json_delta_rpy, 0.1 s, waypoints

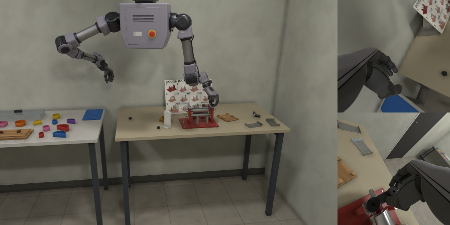R 301 -438 163, -1 0 -100, -66 -75 0, 25, tips 15 26 124, 22 66 126, 5 67 126, -12 43 56, -28 40 52. L 318 385 311, 1 0 -100, -94 34 -1, 31, tips 15 -24 124, 23 -70 125, 5 -70 125, -13 -70 121, -33 -71 109. Base. Camera -1744 -383 822, 93 13 -34, 14 -99 0

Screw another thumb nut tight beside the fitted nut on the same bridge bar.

{"right": {"position": {"x": -0.7, "y": 0.8, "z": -0.6}, "rotation": {"roll": -0.2, "pitch": -0.3, "yaw": 41.5}, "grip": 0.36, "thumb": {"thumb_x": 0.0, "thumb_y": -4.9, "thumb_z": 0.1}, "index": {"index_x": 0.9, "index_y": 6.1, "index_z": 0.1}, "middle": {"middle_x": 0.0, "middle_y": 5.1, "middle_z": -0.3}, "ring": {"ring_x": 0.1, "ring_y": -1.7, "ring_z": 6.0}, "little": {"little_x": 0.1, "little_y": -1.4, "little_z": 5.8}}, "left": {"position": {"x": -0.3, "y": -0.1, "z": 0.3}, "thumb": {"thumb_x": -0.1, "thumb_y": -0.1, "thumb_z": 0.0}, "index": {"index_x": -0.4, "index_y": -0.1, "index_z": 0.0}, "middle": {"middle_x": 0.0, "middle_y": 0.4, "middle_z": -0.1}, "ring": {"ring_x": 0.4, "ring_y": -0.1, "ring_z": 0.0}, "little": {"little_x": 0.2, "little_y": -0.2, "little_z": 0.0}}}
